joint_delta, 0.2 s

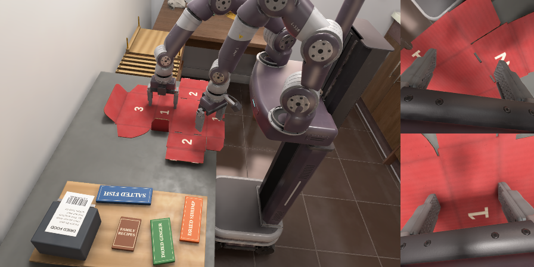R joints -19 49 17 81 0 34 -71, 492 -43 895, 0 0 -100, -100 0 0, 94. L joints -18 2 44 119 6 13 -33, 300 103 955, 3 -4 -100, 71 70 -1, 94. Torso joints 763. Base. Camera 376 850 1636, -5 -71 -71, -99 -5 11

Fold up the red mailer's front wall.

R498511507499498487503501 L397482536515320453563500 T499 B500500500
